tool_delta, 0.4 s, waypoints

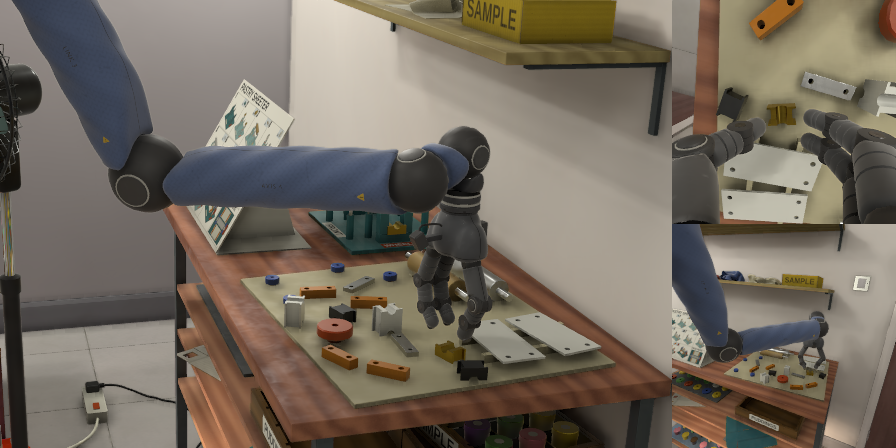R 200 637 1543, 1 100 0, -49 1 87, 41, tips 0 -32 176, 15 31 178, -15 31 178. Base. Camera 1464, 1 30 95, 100 -4 0

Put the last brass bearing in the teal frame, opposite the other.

R495501490500499535497t500500501i500499501m500499501 B500500500
